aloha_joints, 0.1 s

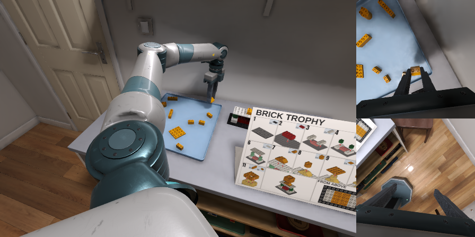R joints 109 59 -88 130 -71 97 -108, 441 -279 246, 0 0 -100, 0 -100 0, 128. L joints 94 75 -100 70 -87 84 -69, 545 709 84, 0 -1 -100, 89 45 0, 30. Torso joints 659. Base. Head 68 41. Camera 86 79 592, 28 70 -66, 93 -38 0
[1.638, 1.309, -1.753, 1.220, -1.510, 1.467, -1.203, 0.24, 1.895, 1.023, -1.544, 2.266, -1.246, 1.692, -1.876, 1.00, 0.659, 0.000, 0.000, 0.000, 1.182, 0.717]

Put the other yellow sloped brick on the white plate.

[1.643, 1.299, -1.746, 1.240, -1.516, 1.475, -0.967, 0.00, 1.895, 1.023, -1.544, 2.266, -1.246, 1.692, -1.876, 1.00, 0.659, 0.000, 0.000, 0.000, 1.182, 0.717]
